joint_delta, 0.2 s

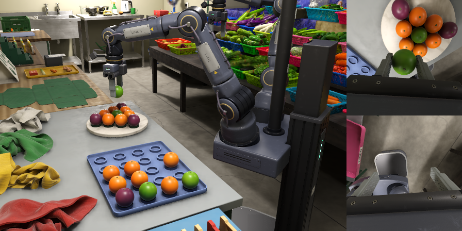R joints -2 6 19 77 -21 104 17, 385 -225 330, 0 0 -100, 0 -100 0, 110. L joints -10 27 -34 72 -4 79 -2, 501 380 169, 0 0 -100, 30 -95 0, 48. Torso joints 462. Base. Camera -442 1309 586, 54 -76 -37, -81 -58 0

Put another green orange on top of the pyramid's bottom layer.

R500499500501501500500500 L506551495490527461495496 B500500500
